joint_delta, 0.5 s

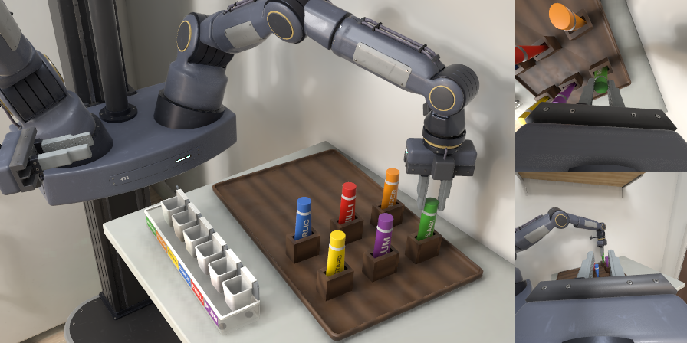R joints 1 28 -44 118 83 107 27, 418 -212 318, 42 90 15, 91 -42 0, 26. L joints -6 65 -45 41 20 77 -57, 653 319 132, -1 0 -100, 62 78 0, 24. Torso joints 579. Base. Camera 1215 -418 782, -70 45 -55, 55 83 -2

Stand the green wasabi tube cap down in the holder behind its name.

R501502500500500501498500 L518488568499435491084497 T501 B500500500
